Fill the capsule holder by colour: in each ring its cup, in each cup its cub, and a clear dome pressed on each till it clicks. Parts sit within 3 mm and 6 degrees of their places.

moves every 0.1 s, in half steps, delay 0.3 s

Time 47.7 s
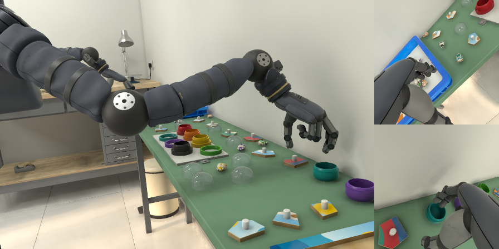C512 R570555420509599514583501444065t515507625i524587626m507587625r490540566l479539560e471522402 L422539591500600501400500491096t515512623i521394624m504394625r487393622l472396602e319486601

R504498498498502499500
R500500500
hold
R500502500
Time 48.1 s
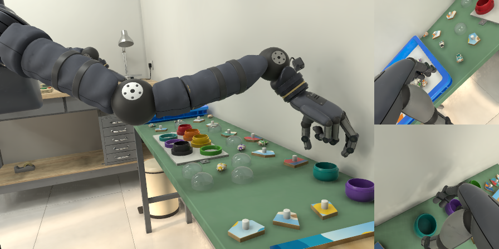C512 R575554415511598514577501436065t515507625i524587626m507587625r490540566l479539560e473519404 L422539591500600500400500491096t515512623i521394624m504394625r487393622l472396602e319486601

R500514500
R500530500
R500546500
R500556500
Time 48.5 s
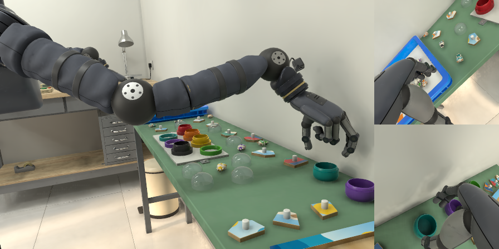C512 R575555415511598513577500436065t515507625i524587626m507587625r490540566l479539560e473520404 L422539591500600500400500491096t515512623i521394624m504394625r487393622l472396602e319486601

R500544500
R499526502
R498510499
R498502499
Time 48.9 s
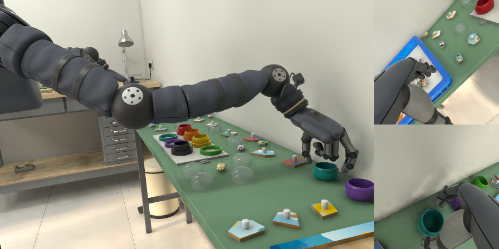C512 R575565415511598513577500436065t515507625i524587626m507587625r490540566l479539560e472522406 L422540591500600500400500491096t515512623i521394624m504394625r487393622l472396602e319486601

hold
Rt500503500i500497500m500496500
Rt500504500i500496500m500495500
Rt500504500i500496500m500495500
Rt500504500i500496500m500495500
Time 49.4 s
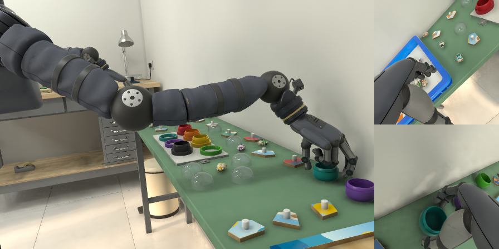C512 R575567415511598513577500436064t515507625i524586626m507586625r490540566l479539560e471523406 L422539591500600500400500491096t515512623i521394624m504394625r487393622l472396602e319486601

Rt500504500i500495500m500495500
R500500500t500504500i500495500m500495500
Rt500499500i500495500m500498500
Ri500494500m500500499
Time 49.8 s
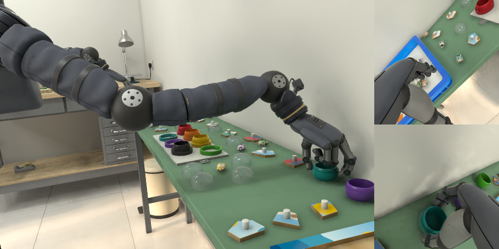C512 R575567415511598513577500436053t515512625i524581626m507580626r490540566l479539560e471523406 L422540591500600500400500491096t515512623i521394624m504394625r487393622l472396602e319486601

Ri500494500
Rt500503500i500499500m500498500
Rt501510499i499498499m500496500r500500499l500501498
Rt501516498i499495499m500493499r500500497l501500497
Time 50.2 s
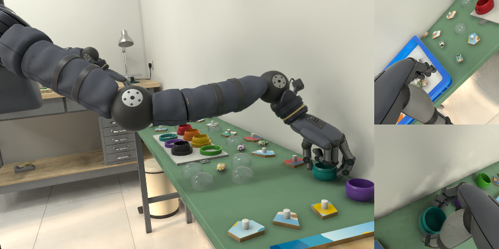C512 R575567415511598513577500436050t515511625i524575626m506578625r490540566l479539560e471523406 L422540591500600500400500491096t515512623i521394624m504394625r487393622l472396602e319486601

Rt501516498i499493498m500493498l501500497
Rt500515498i499491498m500491498r500500497l501500497
Rr500500497
Rr500500497l500500498
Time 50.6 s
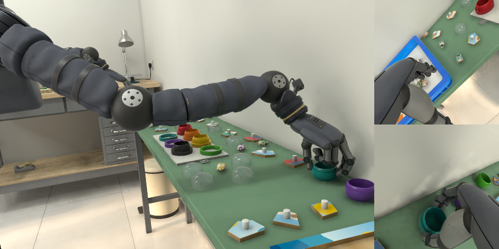C512 R575567415511598513577500436047t515514624i524575626m506577625r490540564l479539558e471523406 L422540591500600500400500491096t515512623i521394624m504394625r487393622l472396602e319486601

Rt501516498i499492499r500500497l500500498
hold
R499494502r500501497l500501498
R496488505e500496490
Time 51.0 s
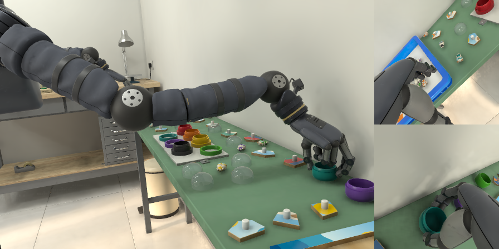C512 R575567415511598513577500436047t515513624i524574625m507576625r490540561l479539555e471523406 L422540591500600500400500491096t515512623i521394624m504394625r487393622l472396602e319486601

R484472515
R471456528500498500500r499501499l500501499
R456448545500494500500
R444450558500494500500
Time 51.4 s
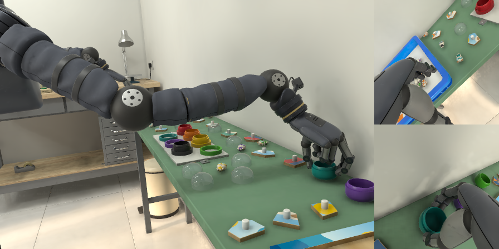C512 R574565416511599513576500436047t515513624i524574625m507576625r491541558l479540552e471523404 L422540591500600500400500491096t515512623i521394624m504394625r487393622l472396602e319487601

R437466567502494501500r500501499l500501499
R433482572502492501500
R428494576500492503500
R426498577499492502500
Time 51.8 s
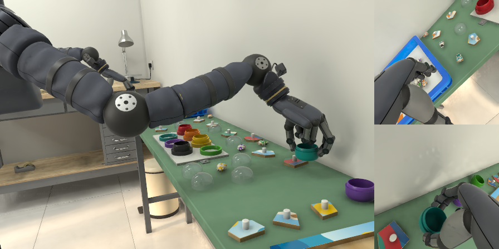C512 R564554426512598513579499438047t515513624i524574625m507576625r490542557l478541552e467527401 L422539591500600500400500491096t515512623i521394624m504394625r487393622l472396602e319486601

R426500577500492500500e486522509
R426500577502492501500
R426500577502492501500
R426502577500492503500
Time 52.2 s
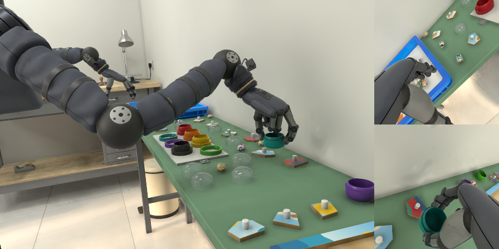C512 R549553443511598514582499443047t515513624i524574625m507576625r490542556l478542551e463532402 L422539591500600500400500491096t515512623i521394624m504394625r487393622l472396602e319486601

R428502579499492502500
R428500579500492500500
R428500576500492500500e492516537
R428500576502492501500e494514541
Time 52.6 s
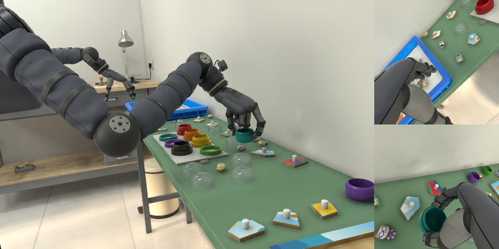C512 R533553459509598515585500448047t515513624i524574625m507576625r490542556l478542551e461538408 L422539591500600500400500491096t515512623i521394624m504394625r487393622l472396602e319486601

R428500576502492501500e492516547
R428500576499492502500e491516551
R428498576499492502500e491512556
R429498577500492500500e479520564
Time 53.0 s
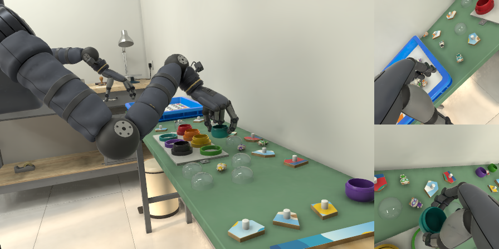C512 R518553476509598516588500453047t515513624i524574625m507576625r490542556l478542551e459542416 L422540591500600500400500491096t515512623i521394624m504394625r487393622l472396602e319486601

R435500569501494498500e434548593
R444502558500494500500e411556601
R443502555499494502500e418538588
R439500564500494500500e431520578
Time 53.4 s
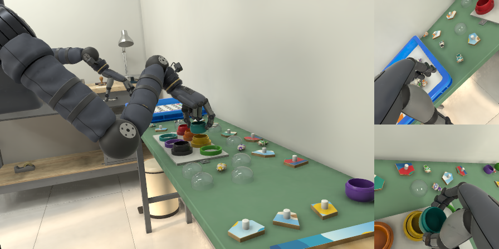C512 R503553493508598516591499458047t515513624i524574625m507576625r490542556l478542551e452547432 L422540591500600501400500491096t515512623i521394624m504394625r487393622l472396602e319486601

R434504571500494500500e439510567
R435514569500494500500e459504547
R443522559500494500500e481500526
R459524541e498498506
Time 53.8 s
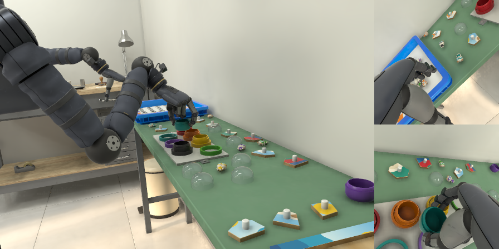C512 R490553506507598516592500462047t515513624i524574625m507576625r490542556l478542551e437553449 L422539591500600501400500491096t515512623i521394624m504394625r487393622l472396602e319486601

R478518523e507496498
R491510508502498501500e506498495
hold
hold
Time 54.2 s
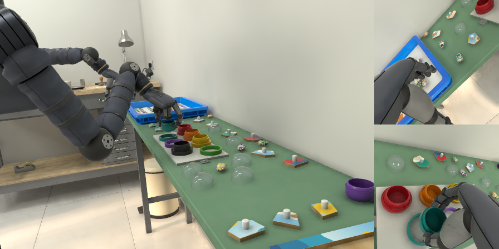C512 R479557517507599516594499465047t515513624i524574625m507576625r490542556l478542551e435553452 L422539591500600500400500491096t515512623i521394624m504394625r487393622l472396602e319486601

R501508498
R501516498e508502489
R501524498e516500482
R501526498e510500483
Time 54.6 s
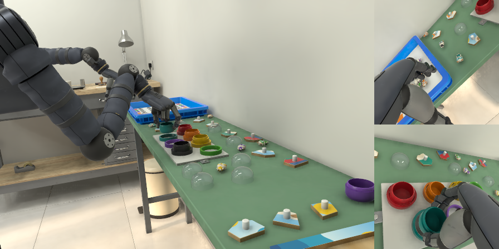C512 R479558518506598517594500466047t515513624i524574625m507576625r490542556l478542551e435553452 L422540591500600500400500491096t515512623i521394624m504394625r487393622l472396602e319486601

R501520498
R500510500
R499504502
hold
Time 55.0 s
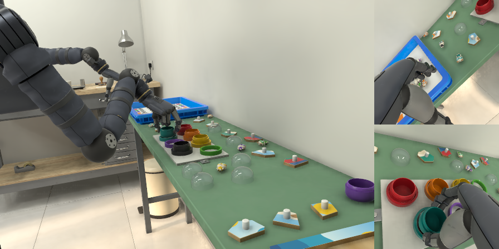C512 R479563518506598516594500465047t515513624i524574625m507576625r490542556l478542551e437553448 L422539591500600500400500491096t515512623i521394624m504394625r487393622l472396602e319486601

hold
Rt500512499i500494500m499494499 L494500491
Rt500504500i500498500m500498500 L488500479
Rt500499500i500501500m500501500 L482498461
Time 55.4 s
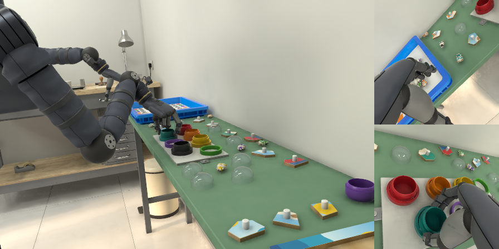C512 R479564518506598517594500466047t515513624i524574625m507576625r490542556l478542551e437553448 L422540591500600500400500491096t515512623i521394624m504394625r487393622l472396602e319486601

Rt500498500i500502500m500502500 L477498450497500500500
Rt500497500i500503500m500503500 L478500456
Rt500496500i500504500m500504500 L485500471
Rt500495500i499509500m500509500r500500503l501498502 L494500485
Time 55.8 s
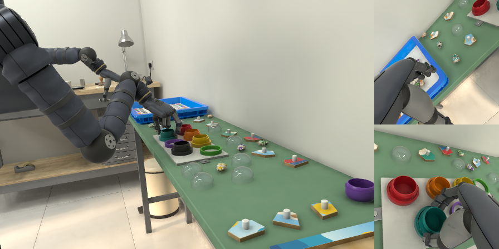C512 R479564518506598516594500466050t515512624i524576626m506577625r490542556l478542551e437553448 L419539585500600500400500491096t515512623i521394624m504394625r487393622l472396602e316485600

Rt500497500r500499504l500499503
R501500498t500499500m500504500r500500505l501498506
Rr500500504 L500500500
R500494500r500500503l500500502
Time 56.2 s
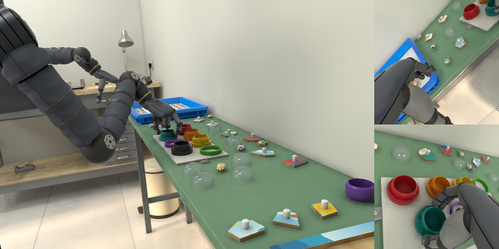C512 R479564518506598516594500466061t515507624i524583626m506584625r490542558l478541552e436553448 L417539580500600499400500491096t515512623i521394624m504394625r487393622l472396602e315485599

R500488500497500500500r500500502l500500502
R502472501494500501500r500500502e488496529
R500462503490500503500l501499502e456500555
R499468502489500504500r500499501e447500557
